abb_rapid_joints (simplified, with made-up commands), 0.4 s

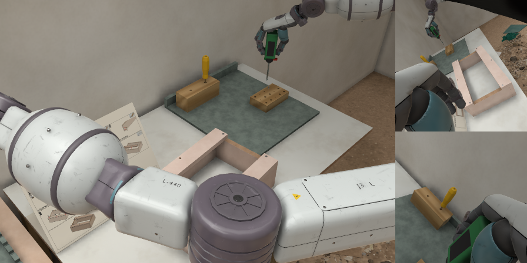R joints 87 74 -85 94 72 -43 21, 730 -520 259, 5 0 -100, 99 9 5, 33, tips 8 31 151, 35 81 154, 11 89 155. L joints 110 53 -98 56 132 -92 -91, 748 474 405, 0 0 -100, 8 100 0, 51, tips 21 -22 153, 30 -93 155, 6 -93 155. Torso joints 546. Base. Camera 189 902 1078, 40 -66 -63, -85 -52 0
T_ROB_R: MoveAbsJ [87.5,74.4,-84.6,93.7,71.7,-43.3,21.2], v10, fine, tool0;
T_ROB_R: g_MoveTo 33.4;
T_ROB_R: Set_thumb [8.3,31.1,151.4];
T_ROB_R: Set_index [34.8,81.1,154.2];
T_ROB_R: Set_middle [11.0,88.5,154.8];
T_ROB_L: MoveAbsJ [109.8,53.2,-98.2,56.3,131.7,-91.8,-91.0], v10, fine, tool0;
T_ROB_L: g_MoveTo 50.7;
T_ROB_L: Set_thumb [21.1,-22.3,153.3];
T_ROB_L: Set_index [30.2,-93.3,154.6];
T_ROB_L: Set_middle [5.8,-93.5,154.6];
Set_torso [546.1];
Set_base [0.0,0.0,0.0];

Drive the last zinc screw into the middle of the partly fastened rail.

T_ROB_R: MoveAbsJ [84.1,74.3,-84.7,87.1,76.9,-38.3,13.0], v200, fine, tool0;
T_ROB_R: g_MoveTo 18.4;
T_ROB_R: Set_thumb [16.2,70.9,137.6];
T_ROB_R: Set_index [31.8,63.1,148.3];
T_ROB_R: Set_middle [8.4,66.4,146.7];
T_ROB_L: MoveAbsJ [109.7,53.2,-98.2,56.1,131.8,-91.8,-91.1], v10, fine, tool0;
T_ROB_L: g_MoveTo 51.0;
T_ROB_L: Set_thumb [21.2,-22.3,153.3];
T_ROB_L: Set_index [30.4,-93.3,154.8];
T_ROB_L: Set_middle [5.3,-93.2,154.6];
Set_torso [547.0];
